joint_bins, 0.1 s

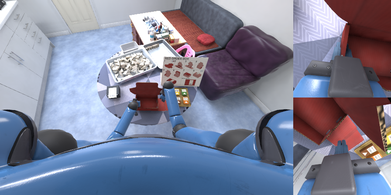R joints -8 10 89 0 -99 -47, 492 -154 95, 0 0 -100, 82 -58 0, 1. L joints -20 -4 85 -15 -48 26, 510 103 25, 59 -1 -81, -2 -100 0, 14. Torso joints 740. Base. Head 0 62. Camera 92 0 897, 47 0 -88, 0 -100 0

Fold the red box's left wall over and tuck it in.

133 127 128 128 129 138 0 128 128 128 128 128 128 25 128 128 128 128 128 128
